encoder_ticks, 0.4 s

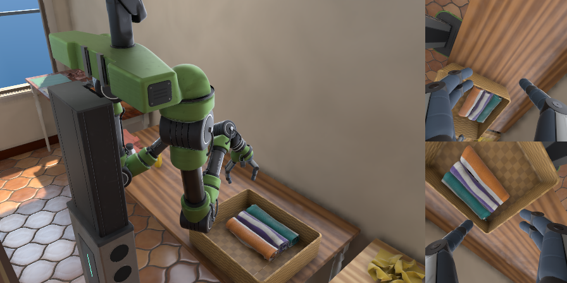R joints -32 5 122 -40 -104 -131, 458 -75 1086, 3 -2 -100, -81 59 -3, 81, tips 0 -49 146, 12 48 147, -12 48 147. L joints -20 -9 138 -30 -94 -146, 413 166 1088, 6 3 -100, 90 44 7, 81, tips 0 50 145, 12 -48 147, -12 -48 146. Torso joints 757. Base. Camera -420 -908 1920, 57 66 -48, 76 -65 1
1687,2110,3435,1594,859,562,81,0,-49,146,12,48,147,-12,48,147,1823,1945,3613,1709,979,390,81,0,50,145,12,-48,147,-12,-48,146,757,0,0,2048

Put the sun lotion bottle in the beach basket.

1686,2111,3434,1593,859,562,81,0,-50,146,12,48,147,-12,49,147,1825,1945,3613,1710,980,389,81,0,50,146,12,-48,147,-12,-49,147,757,-3,89,2048
